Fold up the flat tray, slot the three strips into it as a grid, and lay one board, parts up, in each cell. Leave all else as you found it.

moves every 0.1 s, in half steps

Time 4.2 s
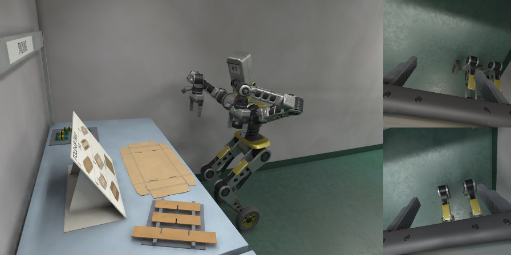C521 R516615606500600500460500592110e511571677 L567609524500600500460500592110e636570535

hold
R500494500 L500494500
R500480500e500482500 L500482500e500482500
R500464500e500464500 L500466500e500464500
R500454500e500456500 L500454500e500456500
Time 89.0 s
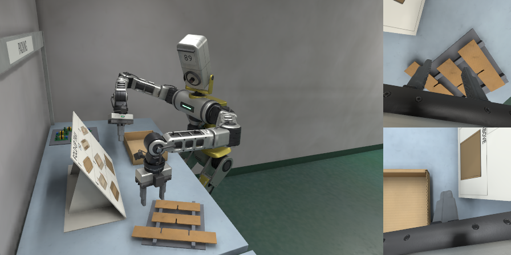C521 R427628509512589456420482443000e407573604 L481638414500600500576500565058e543583451

L547510427500410500500e499500498
L548506425500410500500e494504501
L546508428500412500500e485508501
L538508444499428498500
L529504460499450498500
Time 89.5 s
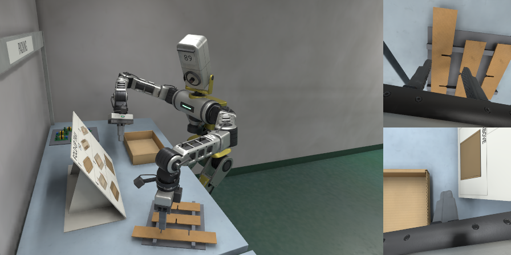C521 R427628509512589456420482443000e407573604 L494640397500600501509499600058e541584451

L514502479498474501500
hold
hold
hold
L502532495
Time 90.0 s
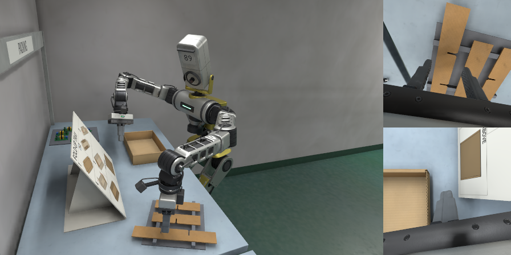C521 R427628509512589456420482443000e407573604 L495640395499600500502500600058e540585451

L505564493
L502562495
L501538497
L500516500
L500504500499500498472
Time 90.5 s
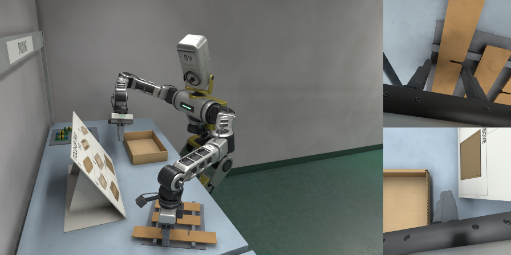C521 R427628509512589456420482443000e407573604 L495652394500600500502500600057e539591451

hold
hold
hold
L500500500501500502490
L500500500501500502490
L500498500500500500490
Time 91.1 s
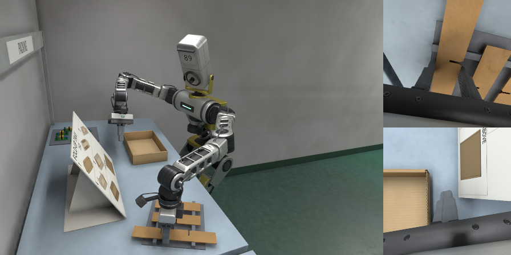C521 R427628509512589456420482443000e407573604 L495652394500600500502500600043e539591451

L500482500
L499462503500498500500
L496446514503496501500
L489440531508494502500
L477446567516486505500e526470498
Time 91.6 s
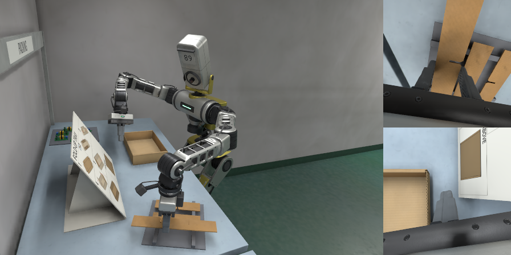C521 R427628509512589456420483443000e407573604 L494641397499600502499498600043e541586451

L464454598524478507500e536474499
L461460614530476509500e538484500
R502498499501502497510 L458464617532474510500
R516484496503518485509 L457466620532474510500
R534468491509534470516 L456466618531474511500
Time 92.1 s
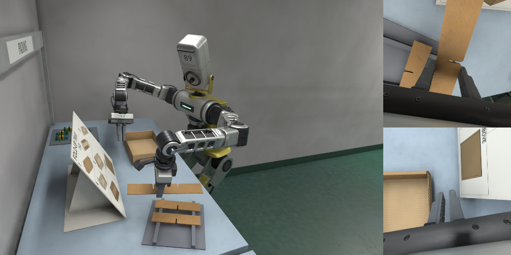C521 R428626509514589456416488448010e408572603 L483630427487596526478472593043e551582451

R550454487513550457500 L456466618531474511500e525500500
R562444485517562446512 L455466616532474510500e522496502
R566438483517566441500e511472483 L455464616532474510500
R565438481518566441500e511470487 L455464616532474513500
R565438481518566441500e511472492 L454462617532474513500
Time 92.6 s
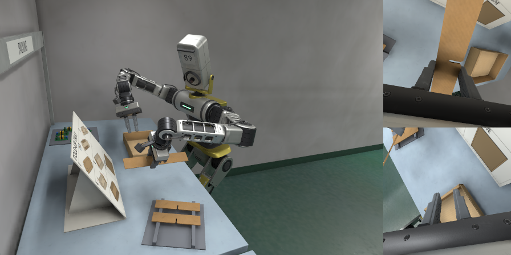C521 R445611505533584457407538503024e410565599 L470620459469583546461445574043e557582451

R566440479517568441500e513472495 L455464612531476511500
R570450470517568441500e515470490 L464470589525480509500
R572468462516562444500e517470477 L475478563517484507500
R560496459510540463500e517480468 L486488533511492503500
R540520465504518482500 L494496510
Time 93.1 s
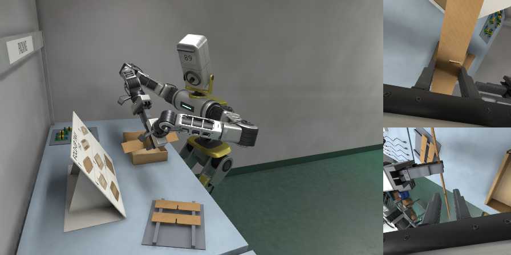C521 R463601496544572446451570553024e415557594 L462613480456571555455430555043e558582451

R520520478
R505508493499502498500
hold
hold
hold
hold
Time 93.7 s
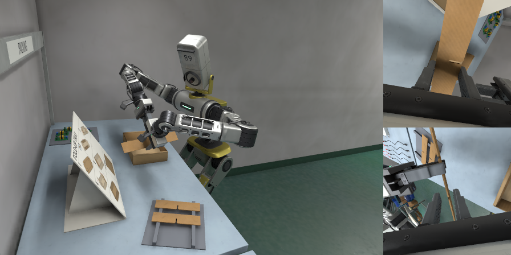C521 R466603493545570445455571554024e416558591 L462613480455571555455429555043e558582451

R511518487
R523536472
R526540468
R520534474
R510518485500500500500
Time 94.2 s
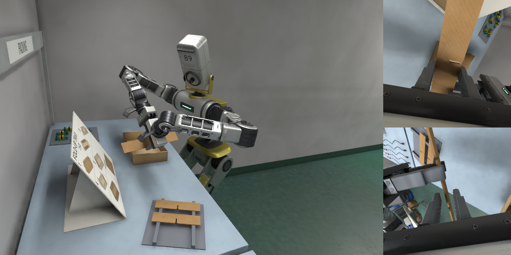C521 R470610488545571445455571554024e418560583 L462613480456571555455429555043e558582451

R503506496500500500476
R500500500500500500500
hold
L500500500
hold
hold
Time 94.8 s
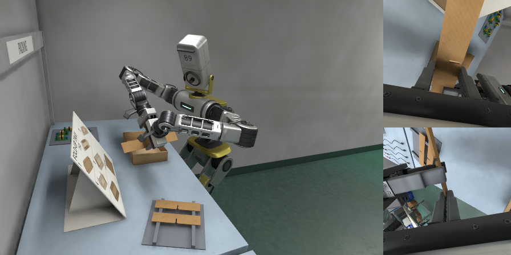C521 R471612487545571445455571554002e418560582 L462613480456571555455429555043e558582451

L500500500500500500517
hold
hold
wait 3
L502498499
L509488491
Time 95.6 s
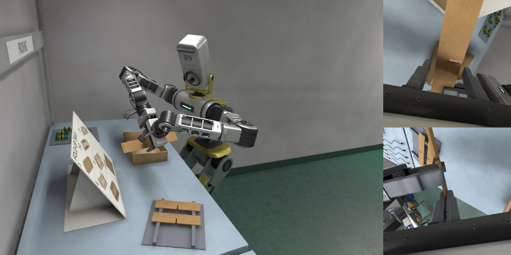C521 R471612487545571445455571555002e418560582 L462613480456571555455429555060e558582451

R498500505501498502500 L517474480
R490508528501484511500 L523460470
R482518555503468523500e486506525 L530460462497500499500
R473526582506454533500e483506536 L535494454486510496500
R467530599507444539500e482506543 L539532445476522493500
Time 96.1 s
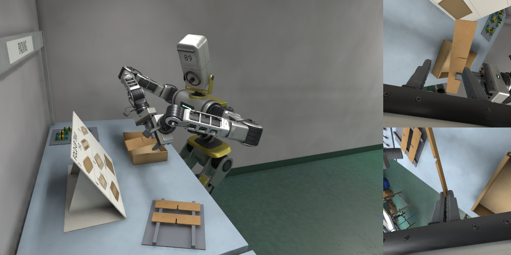C521 R467615498544579457433561543002e415561587 L469606471458574553456432559060e562580452

R460534605508440541500e486502546 L547562427464532487500
R459534606509438543500e490496546 L560576412456540485500
R459534606509438543500e492494545 L565580405452542482500
R457532607509438543500e496492548 L564578403450542483500
R456532605507438544500e499490550 L563578401450542483500
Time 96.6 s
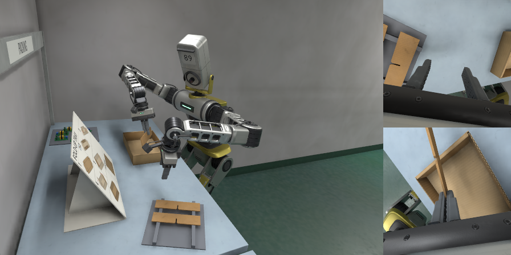C521 R454625530523596485403521491002e412561601 L487628445487596525480473594060e562582452

R458530599506440542500e499492550 L561574402452542482500
R463524580507452535500 L550558419461534487500
R474516557506466524500 L534542444470524491500
R486508530505482513500 L518524470484512495500
L504508491495504498500
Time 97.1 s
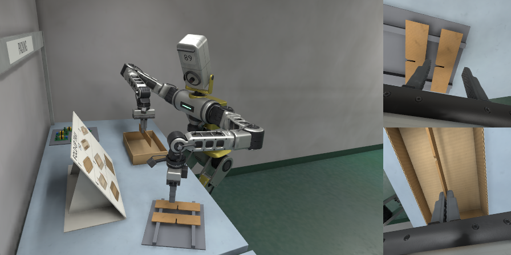C521 R447630546503600494409500459002e411560611 L497640429500600501501499600060e565584452

hold
R500500500500500500500
R500502500 L500504500
R500514496 L501532497
R499526494500498500500 L500562496500498500500
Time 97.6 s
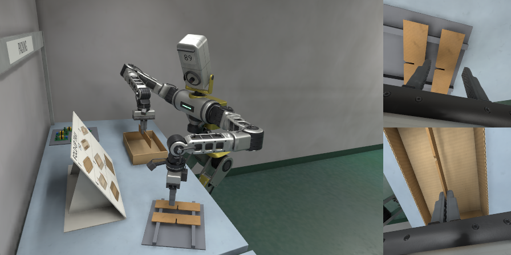C521 R447632545503600494409500459002e411561610 L497645429500600500502500600060e565585452

R500530496 L500558496
R500526500 L500536500
R497514506 L500516500
R497506511 L500506500498500501470
R498510508504500503500
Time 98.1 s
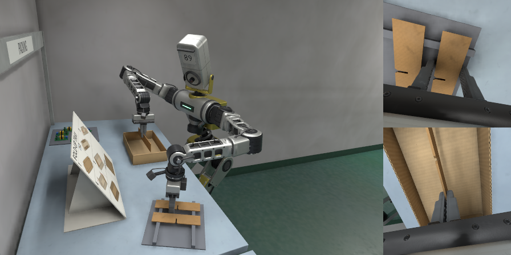C521 R447637546502600494409500458002e410563610 L497652429500600500501500600043e565588452

R498518501509500504500 L500500500500500500460
R501528497508500502500e504498469 L500500500500500500490
R501534497505500502500 L500500500500500500490
R501534497 L500498500500500500490
R499532498501500502500
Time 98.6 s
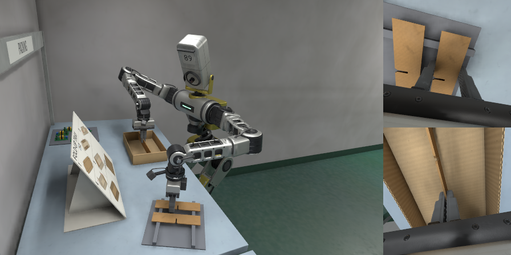C521 R447645546500600500409500458002e410564603 L497652429500600500501500600043e565588452

R500524500 L500500500
R502516499
hold
hold
hold
R499502503500500500518 L500482500
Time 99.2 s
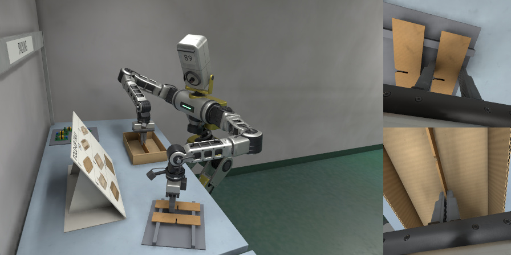C521 R447648546500600500409499458002e410566602 L497652429500600500501500600043e565588452

L498460501
R498500501 L492444511505496502500
R500496500 L485438526511490503500
R500484500 L466440556522480507500e488480499
R500468500500500500504 L450442585535470511500e484478499
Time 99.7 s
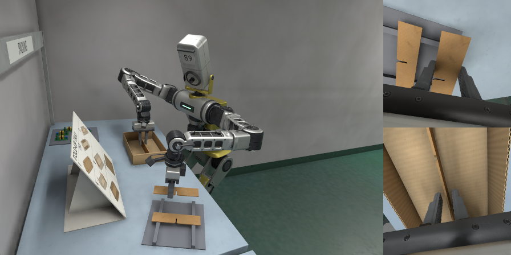C521 R447646546499600500409499458020e410565602 L493638435496600508493491599043e564584452

R500448500 L440446600541466514500
R503436496501504497500 L436450602541464514500
R508440477498518488500 L435450604543464513500
R517448455494536476500 L434450603544464515500
R523440433490554464500e502494492 L433450601542462516500e496500502
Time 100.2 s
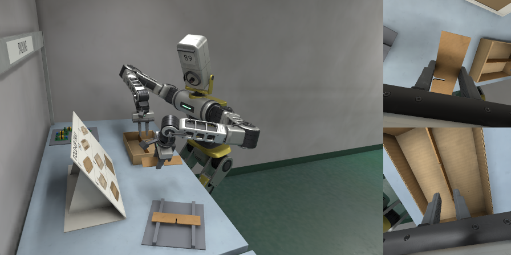C521 R449631541509600497404508472024e411561605 L475623463475588541465452581043e560583451

R530428416490566456500e503492489 L436450597542464516500e498498501
R529422410489570454500e504496486 L449458579534472514500
R529420410489570454500e503496489 L464470555525478509500
R528418408487570455500e503494489 L479484529514488506500
R527422406487570455500e507488487
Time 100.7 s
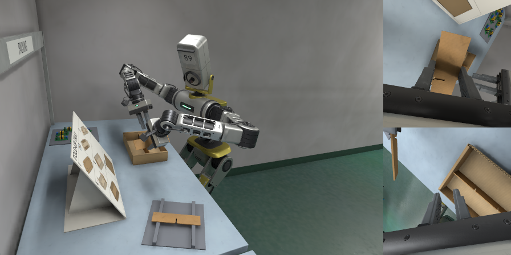C521 R457609517540587470418548531024e413559602 L463613481455571554455430555043e559583451

R532440402488566456500e512484476
R535460400488558461500e516482462 L500500500
R533494421491538475500
R527520452496516488500
R516520478
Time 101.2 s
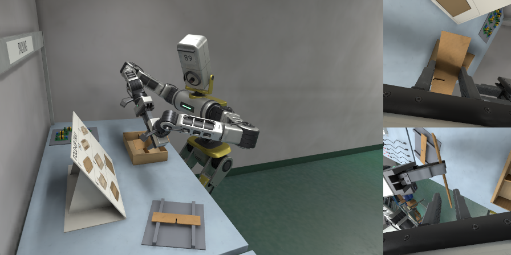C521 R466602495545571446455570555024e416556592 L463613481455571554455429555043e559583451

hold
hold
hold
R510520485
R522538473
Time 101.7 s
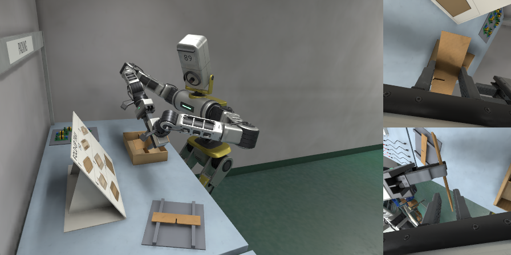C521 R467605493545571446455571555024e417557589 L463613481455571554455429555043e559583451

R524542469
R521534475
R510520485
R504504495498500501476
hold
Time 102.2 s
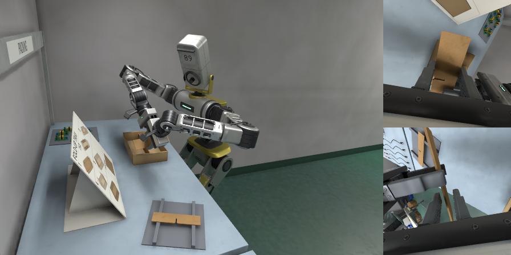C521 R472612487545571446455571554010e419559582 L463613481455571554455429555043e559583451

hold
R498502501
hold
hold
L502500499502500499517
hold
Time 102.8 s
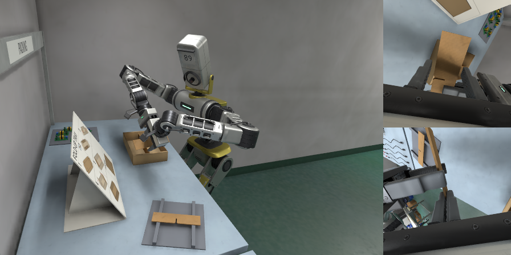C521 R472612487545571446454571554002e419559582 L463613481455571555455429554060e559583451

L502498499500500500500
hold
L500500500
hold
L499498498
L507488492
R499502503503502501500 L515476481
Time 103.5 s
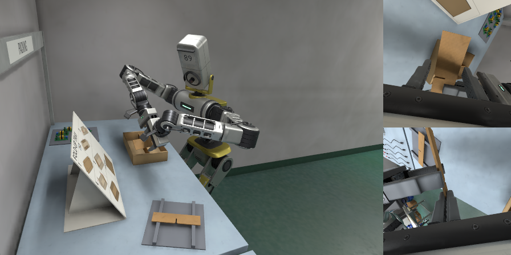C521 R472612487545571445455571554002e419559582 L464612480455571555455429555060e560583451

R493510526512504505500e510474510 L524462469
R487522552524506510500 L530460462497502499500
R479530577533510516500 L531488452489508497500
R474538593543512520500 L531524438480518492500
R472540601545514521500e529450521 L537550417472526490500
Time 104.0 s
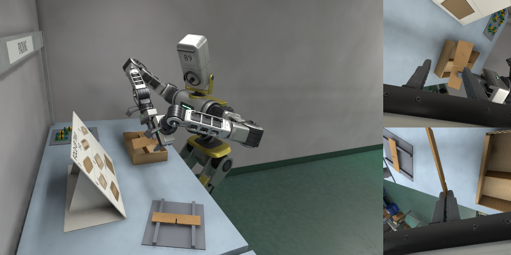C521 R468617501534584458453554570002e423549587 L471607470459575552456433561060e563582452

R473538603548514522500e531454515 L544562400464532487497
R474538604548514522500e530464509 L548564393461534487500
R475536602545512521500e529470503 L547564389461534487500
R480528583536510517500e520480499 L549564388460534485500
R486518559527508513500e507494496 L547564389459534486500
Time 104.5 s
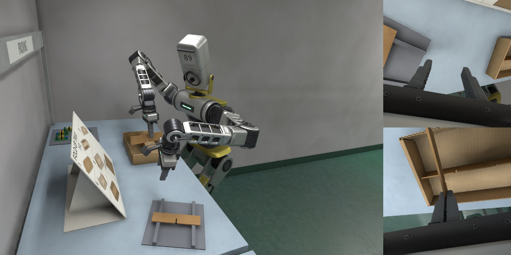C521 R460628530511599497457507590002e430539590 L485625439484594530476466591057e559583451

R492510532515504508500 L547562387459534488500
R498504508505500502500 L546560390461532487500e496504500
R500500500 L536548411467526488500
L524532435476520493500
L511518465486510496500
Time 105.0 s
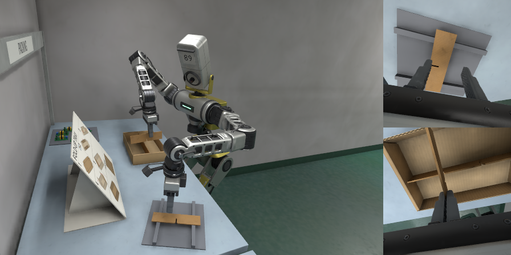C521 R459629534508600504458500591002e430540590 L496639414500600503500497600057e557584451

hold
L499500498
L500500500498500501500
hold
hold
